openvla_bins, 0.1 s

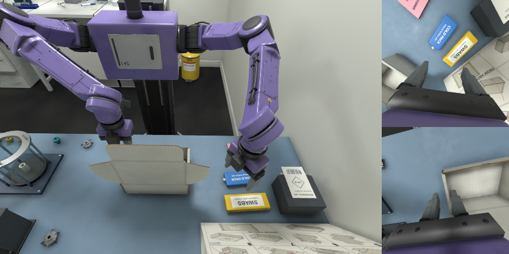R -231 76 637, -1 69 73, 100 2 0, 30. L 147 142 555, -2 68 73, 56 62 -55, 80. Base. Camera 655, 2 -68 -73

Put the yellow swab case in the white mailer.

128 128 128 128 128 128 81 136 142 136 128 142 142 217 128 128 128
